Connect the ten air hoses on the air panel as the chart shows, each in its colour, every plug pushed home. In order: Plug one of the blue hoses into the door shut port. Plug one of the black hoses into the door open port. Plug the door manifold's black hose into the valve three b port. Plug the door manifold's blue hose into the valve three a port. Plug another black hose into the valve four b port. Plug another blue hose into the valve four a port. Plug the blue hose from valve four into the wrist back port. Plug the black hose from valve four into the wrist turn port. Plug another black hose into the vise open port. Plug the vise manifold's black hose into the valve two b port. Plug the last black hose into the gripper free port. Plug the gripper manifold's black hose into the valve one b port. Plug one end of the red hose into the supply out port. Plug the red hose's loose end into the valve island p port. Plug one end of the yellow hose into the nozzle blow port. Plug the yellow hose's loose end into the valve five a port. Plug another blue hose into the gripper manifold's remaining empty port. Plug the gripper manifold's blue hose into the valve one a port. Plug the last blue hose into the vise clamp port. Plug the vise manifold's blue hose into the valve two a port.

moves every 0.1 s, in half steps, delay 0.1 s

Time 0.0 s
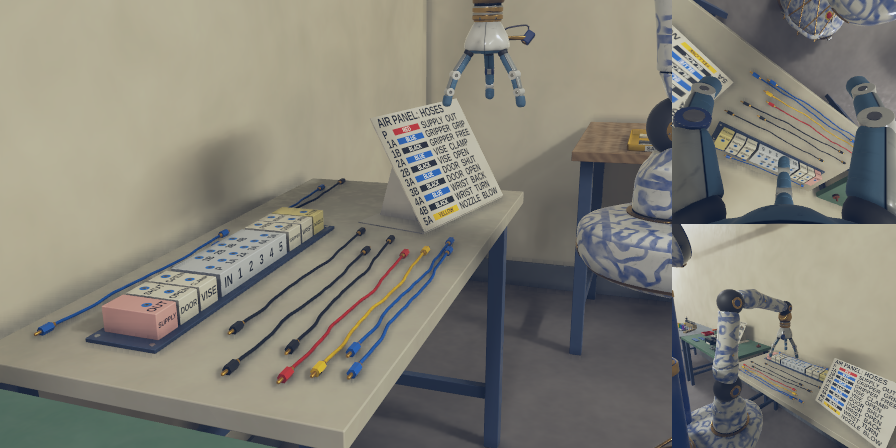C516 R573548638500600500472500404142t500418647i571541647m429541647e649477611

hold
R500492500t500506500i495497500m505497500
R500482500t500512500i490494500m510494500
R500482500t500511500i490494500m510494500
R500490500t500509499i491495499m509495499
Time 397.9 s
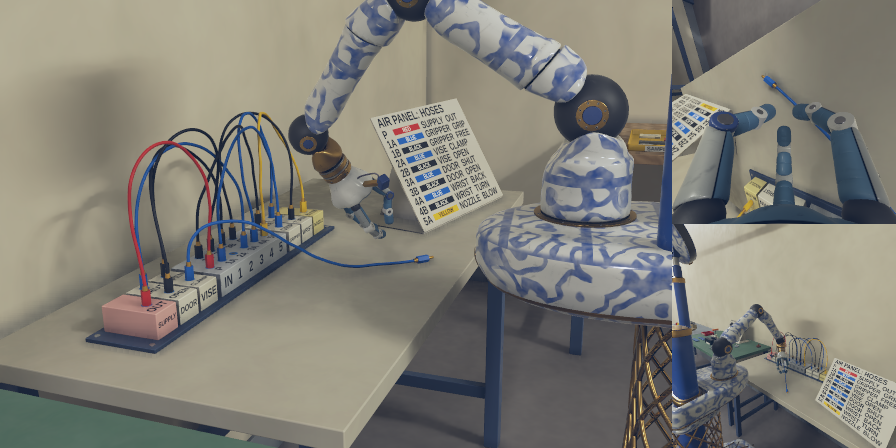C516 R519608618554578531426562474023t500480647i517510647m483510647e531498572

R533540524496496484500
R520540514499498492500
R513534506
R507520502
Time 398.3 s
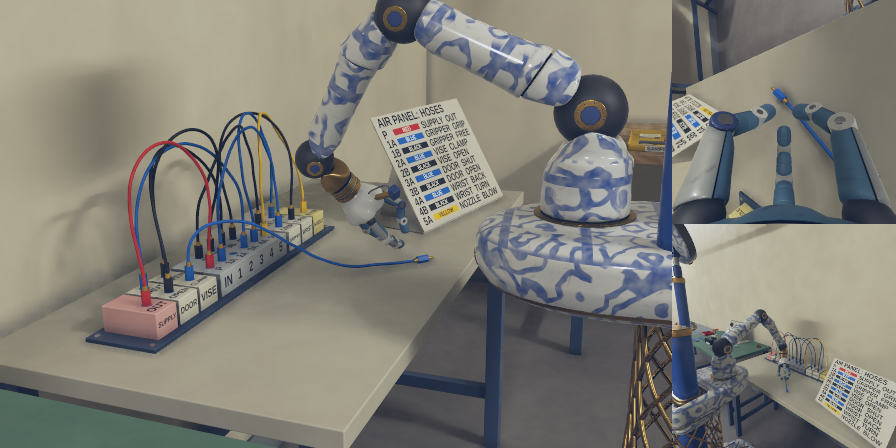C516 R527616624563571531436570469023t500480647i517510647m483510647e527506576

R503508501500498500500
hold
R500500500500500500500
hold
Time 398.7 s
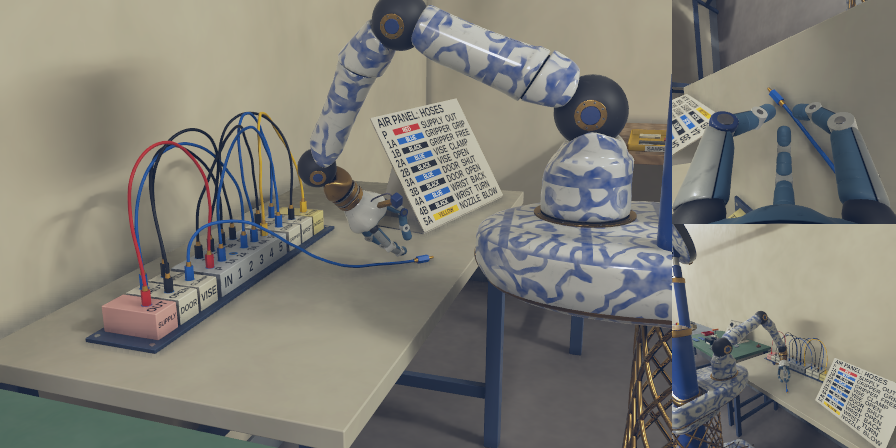C516 R528619624564571531436571469023t500480647i517510647m483510647e526508576

hold
R516506513
R532512526
R540514532
R539514530500502500500
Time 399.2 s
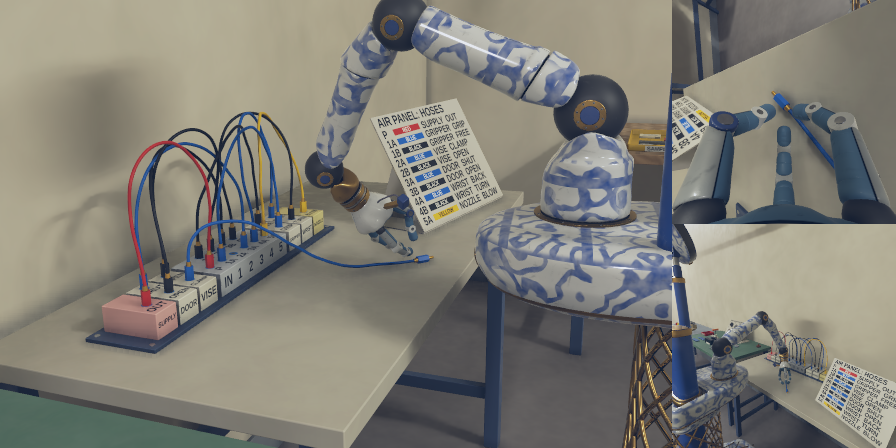C516 R531620627564571531436571469023t500480647i517510647m483510647e526509578

R531516525
R525520520
R518524512
R508524505
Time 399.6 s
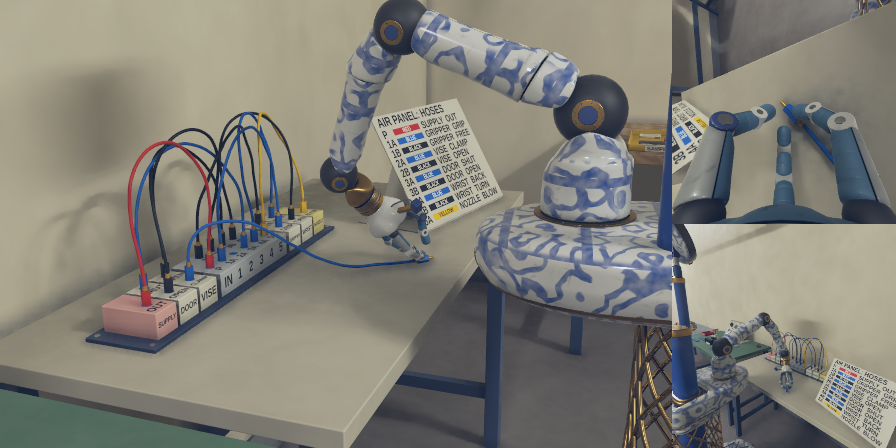C516 R539625633564571530436571470023t500480647i517510647m483510647e527511582

R503522501
R502520499
R499512498
R500508500
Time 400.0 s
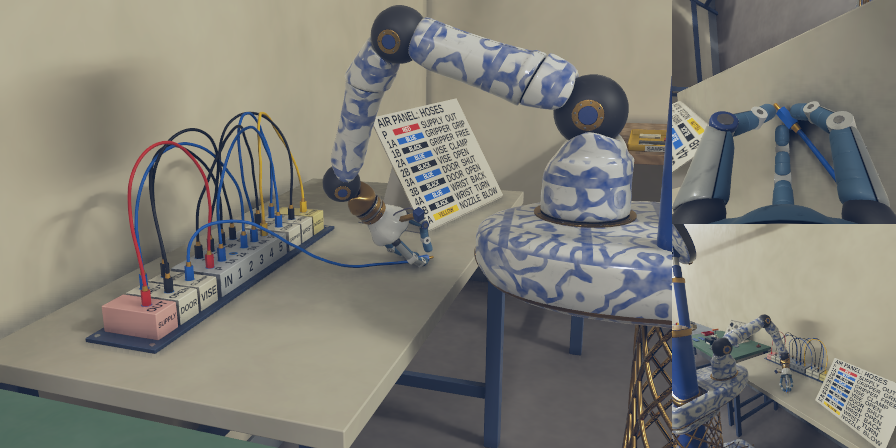C516 R539629633564570531436571470021t500480647i516507645m483506646e526514583

Ri501505502m499505501
Ri501506502m499506501
Rt500503500i499504502m502504501
Rt500505500i497502501m504502501
Rt500505500i496502501
Rt500505500i496501501m504502501
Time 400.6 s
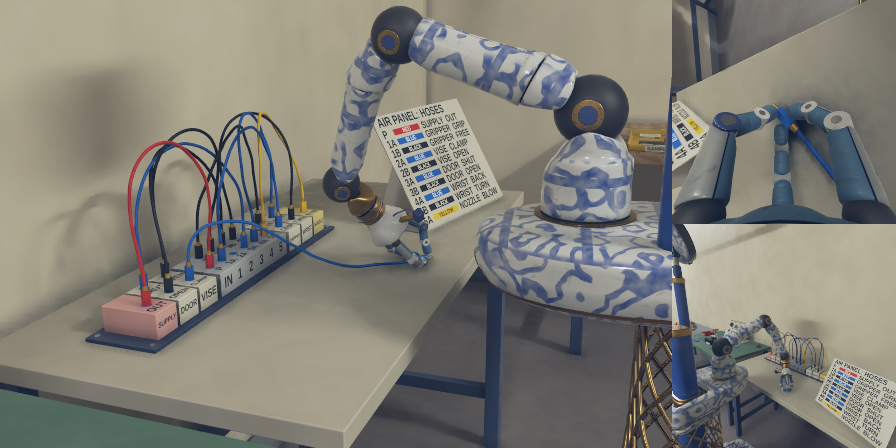C516 R539629633564571531436571470016t500484647i515505646m485505646e526514583

Rt500502499i496502499m504502499
Rt500509495i487497494m513497494
Rt500516490i478491486m522491486
Rt500519488i473489481m527489481
hold
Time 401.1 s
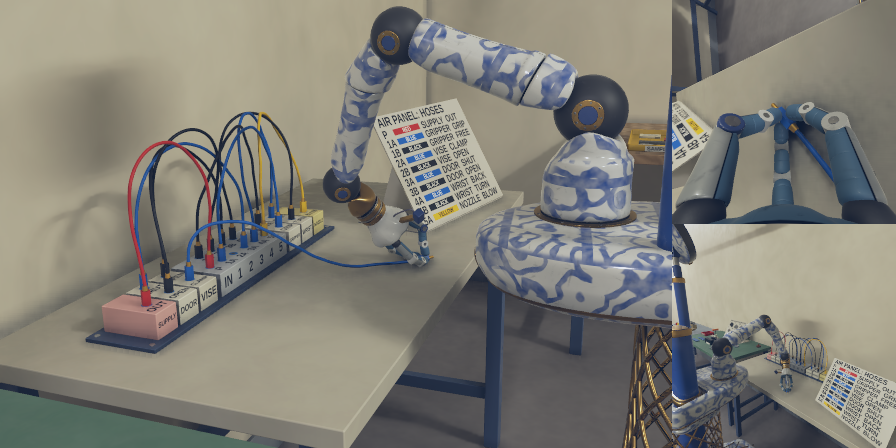C516 R539629633564571531436571470009t500489644i513503645m487503645e526515583

Rt500513492i477493485m523493485
Rt500514492i477492484m523492484
Rt500514491i476492483m524492483
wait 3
R499502498
R499498498
R500496500
R498492501
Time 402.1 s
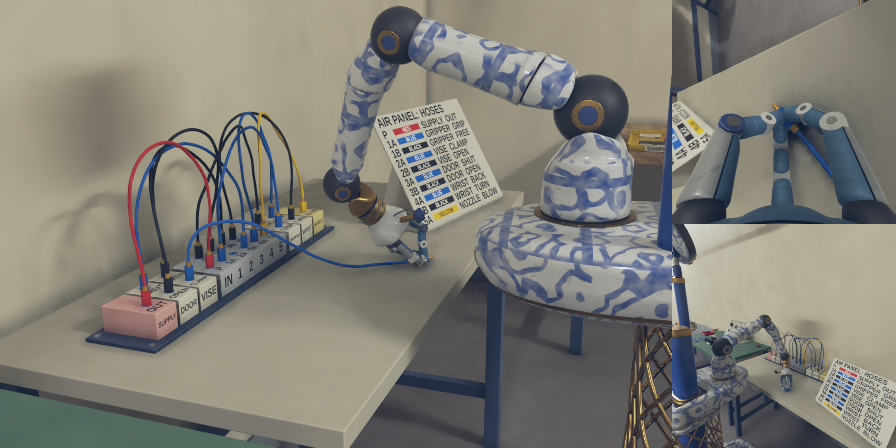C516 R539629633564570531436571470003t500493642i511501644m489501644e526514583

R498478501
R497462499501500502500
R490450495501502508500
R480448493504504516500
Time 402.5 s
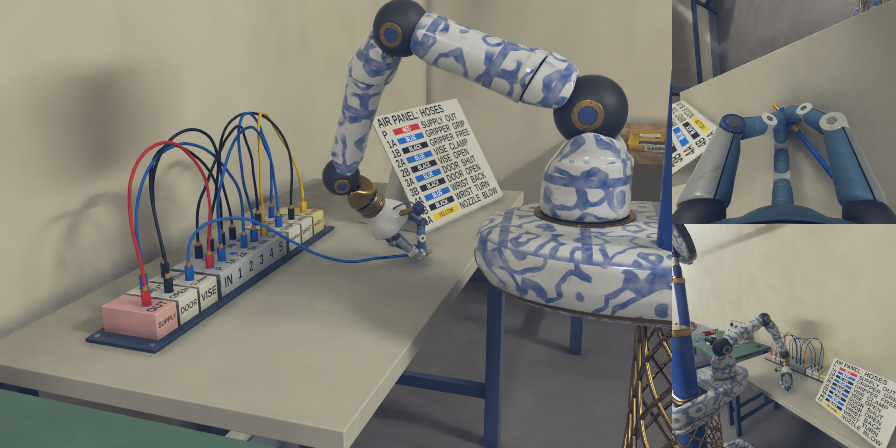C516 R539624633563571531436570470003t500494641i511502644m489502644e527510582

R470448490505506524500
R461450487507508529500
R456452487507510534500
R456454485506510536500
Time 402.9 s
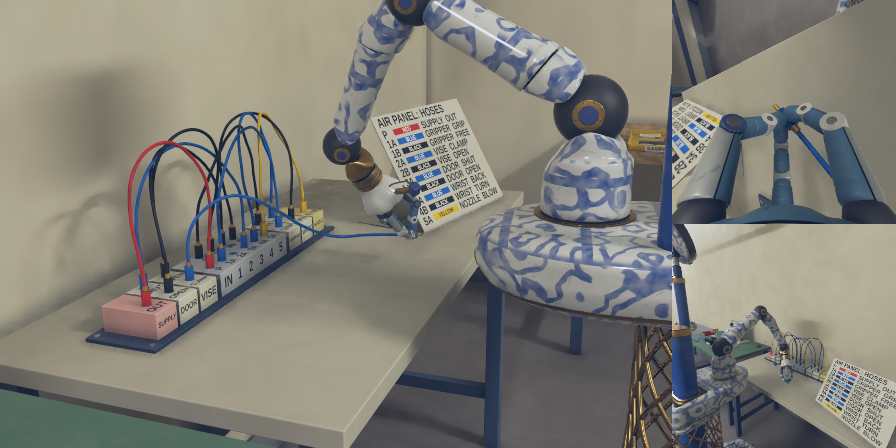C516 R534614631554578531426562474002t500494641i511501644m489502644e533497578

R455456483506512536500
R451458485506512536500
R449468483503512535500
R446478482501512536500
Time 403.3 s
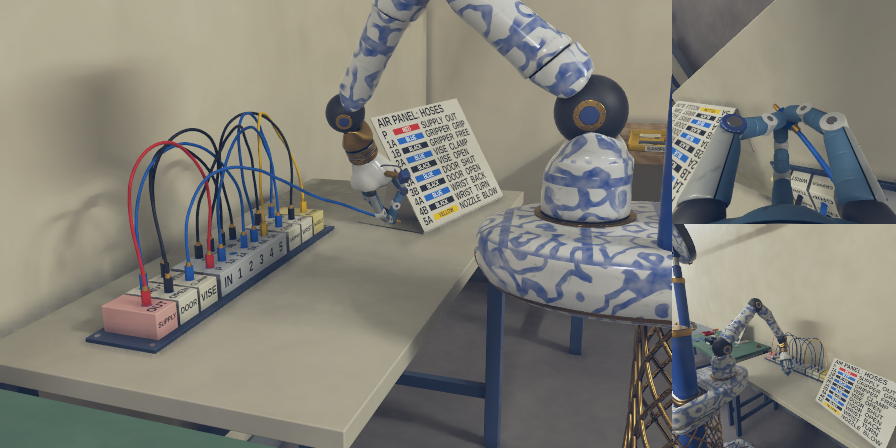C516 R522604628531590532408537485002t500495641i511501644m489502644e542485574

R442488482502512538500
R439496481502512538500
R439498481501512536500
R439498481499512537500
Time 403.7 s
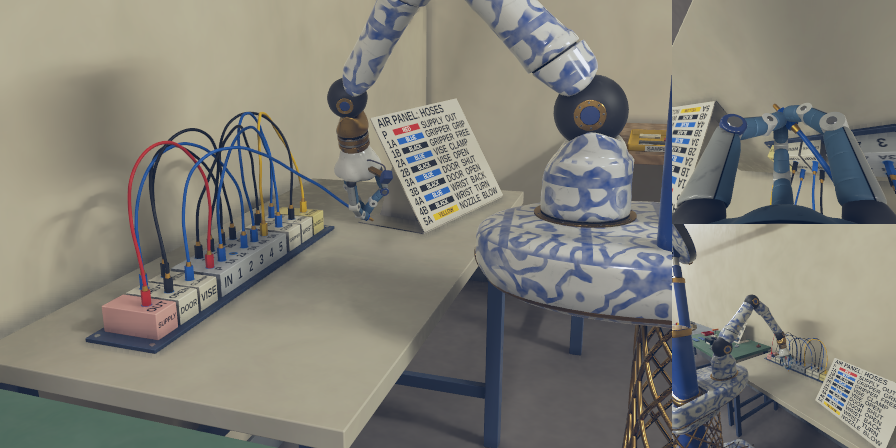C516 R508601624508594532401511494002t500495641i511501644m489502644e546481571

R438500479497510537500
R438500479497510537500
R436500480497512537500
R439500481495512538500
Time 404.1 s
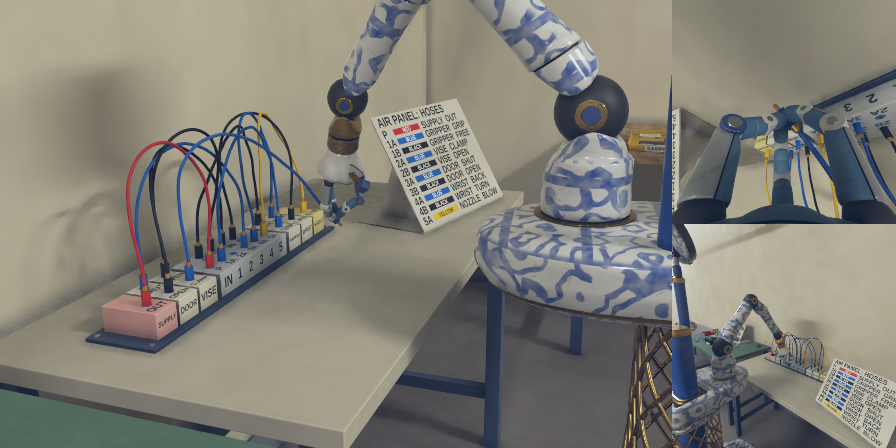C516 R494601619485594531401484503002t500495641i511502644m489502644e546480569

R439502481494510539500
R439504481494510539500
R436504480494510539500
R436504480493510537500
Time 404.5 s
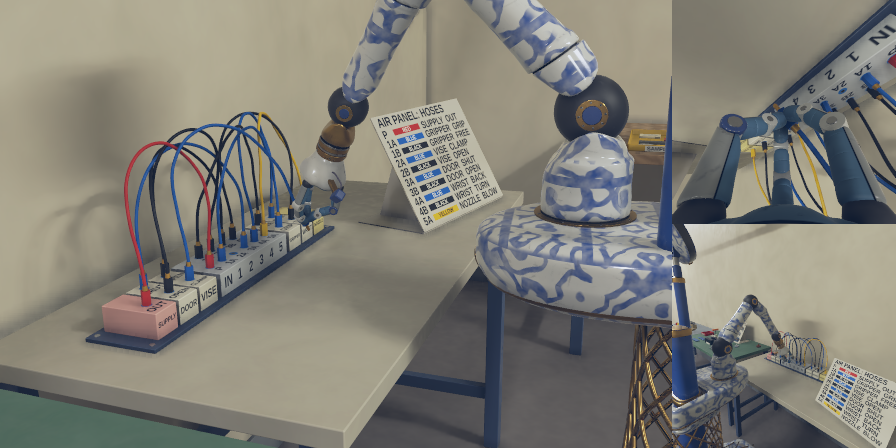C516 R481601615465589530409460511002t500495641i511502644m489502644e544482568

R439506481490510536500
R440506483490508536500
R440512489493506531500
R438518494493504526500
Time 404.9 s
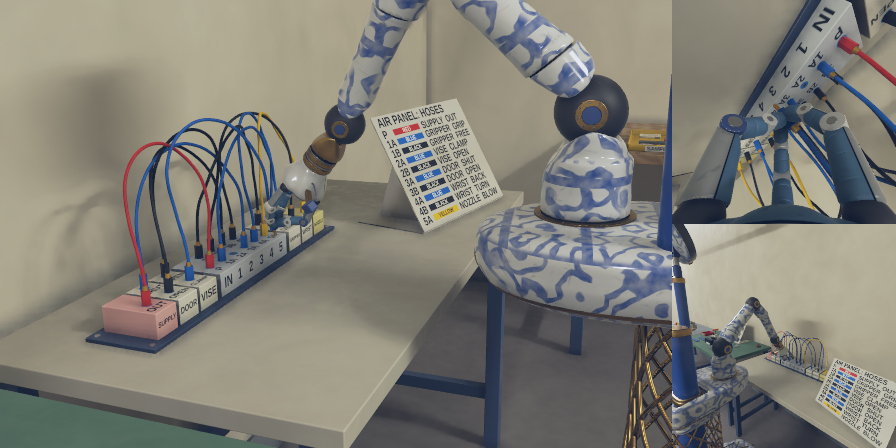C516 R465601611442577528426436522002t500495641i511502644m489502644e540486570

R440522506496502517500
R446524515498502507500
R456518515500500504500
R468512512
